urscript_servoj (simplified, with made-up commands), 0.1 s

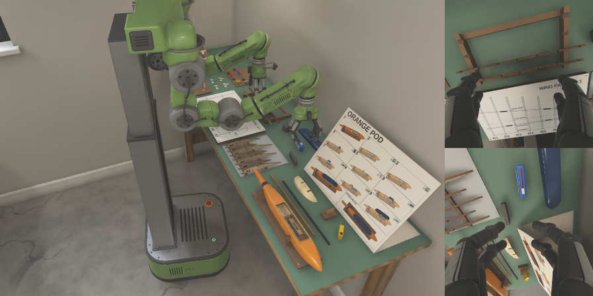R joints -3 -8 76 51 101 159 112, 521 -212 122, 4 -14 -99, 100 -5 5, 45, tips 18 -31 147, 18 30 146, -18 30 146, -18 -30 146. L joints -1 -40 92 64 70 -160 162, 418 190 103, 0 0 -100, 0 -100 0, 126, tips 18 74 147, 18 -74 147, -18 -74 147, -18 74 147. Torso joints 726. Base. Camera 68 -1234 998, 9 75 -65, 99 -14 -2
right: servoj([-0.0489, -0.1443, 1.3313, 0.8889, 1.7714, 2.7668, 1.9599])
right: rq_move(164)
right: set_thumb([0.018, -0.031, 0.147])
right: set_index([0.018, 0.030, 0.146])
right: set_middle([-0.018, 0.030, 0.146])
right: set_ring([-0.018, -0.030, 0.146])
left: servoj([-0.0247, -0.6924, 1.6110, 1.1235, 1.2240, -2.7868, 2.8202])
left: rq_move(0)
left: set_thumb([0.018, 0.074, 0.147])
left: set_index([0.018, -0.074, 0.147])
left: set_middle([-0.018, -0.074, 0.147])
left: set_ring([-0.018, 0.074, 0.147])
set_torso([0.726])
set_base([0.000, 0.000, 0.0000])

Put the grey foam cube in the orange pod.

right: servoj([-0.1965, -0.0791, 1.2614, 0.8811, 1.7993, 2.7337, 1.9190])
right: set_index([0.018, 0.031, 0.147])
right: set_middle([-0.018, 0.030, 0.147])
right: set_ring([-0.018, -0.031, 0.146])
left: servoj([-0.0236, -0.6942, 1.6119, 1.1245, 1.2253, -2.7868, 2.8197])
set_base([0.000, 0.000, 0.0001])
